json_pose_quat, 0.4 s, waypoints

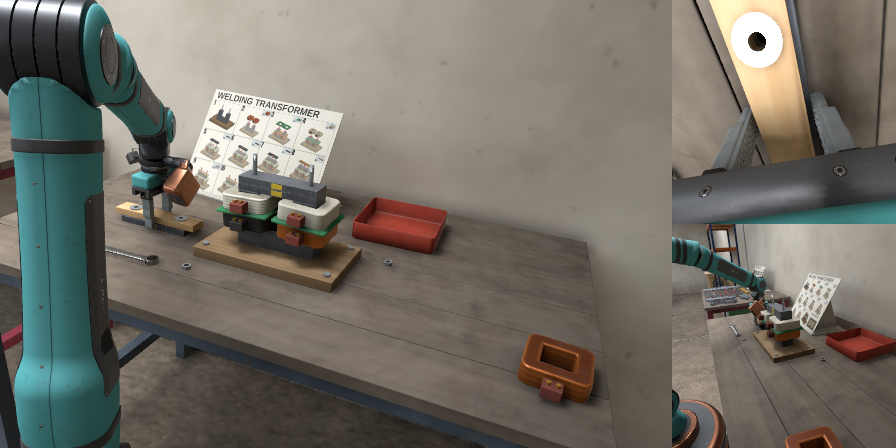R 556 385 17, 0 0 -100, 99 16 0, 50. Camera -224 -523 520, 81 44 -39, 51 -86 8
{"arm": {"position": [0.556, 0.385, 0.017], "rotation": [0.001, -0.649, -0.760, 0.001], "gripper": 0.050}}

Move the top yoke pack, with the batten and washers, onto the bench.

{"arm": {"position": [0.556, 0.385, 0.014], "gripper": 0.068}}
